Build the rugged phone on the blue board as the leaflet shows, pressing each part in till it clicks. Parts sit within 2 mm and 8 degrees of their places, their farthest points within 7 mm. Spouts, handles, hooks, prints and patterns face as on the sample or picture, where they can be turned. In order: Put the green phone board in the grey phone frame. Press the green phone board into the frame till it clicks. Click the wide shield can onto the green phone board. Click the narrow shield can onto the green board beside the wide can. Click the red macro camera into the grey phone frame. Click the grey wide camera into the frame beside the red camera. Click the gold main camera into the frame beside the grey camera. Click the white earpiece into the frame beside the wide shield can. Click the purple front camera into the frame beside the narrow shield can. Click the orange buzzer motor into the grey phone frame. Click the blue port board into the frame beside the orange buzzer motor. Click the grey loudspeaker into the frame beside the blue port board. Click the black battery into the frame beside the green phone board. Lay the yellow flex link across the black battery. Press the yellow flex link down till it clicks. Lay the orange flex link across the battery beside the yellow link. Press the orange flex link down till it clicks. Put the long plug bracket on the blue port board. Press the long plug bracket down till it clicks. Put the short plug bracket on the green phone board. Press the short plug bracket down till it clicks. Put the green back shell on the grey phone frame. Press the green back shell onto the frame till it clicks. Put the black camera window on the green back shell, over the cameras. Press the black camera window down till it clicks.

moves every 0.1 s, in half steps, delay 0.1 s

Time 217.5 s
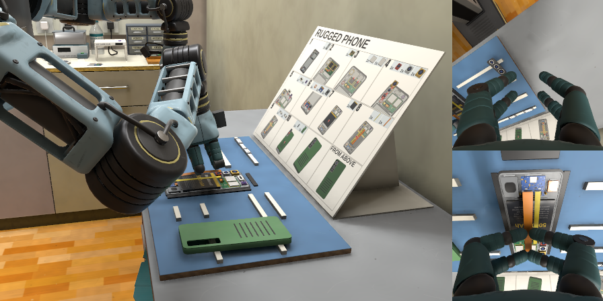C522 R488588439519598505477500597001t519492609i519509610m481506608r481493608e470550362 L466568510500600500528500596034t519525631i519475631m481475631r481525631e398515544

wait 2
R501502498
R504504499500498500500
R506508500
R506512500
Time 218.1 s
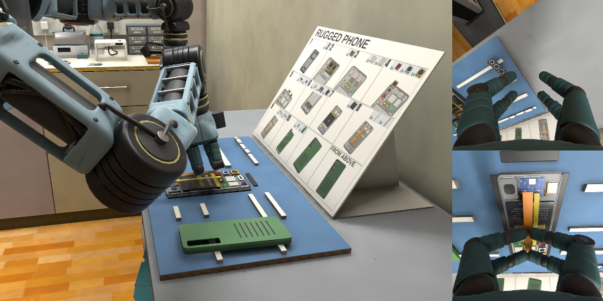C522 R488588439518598504476500597001t519492609i519509610m481506608r481493608e470550362 L466568510500600500528500596034t519525631i519475631m481475631r481525631e398515544

R503514499
R501516498
R501514498
hold
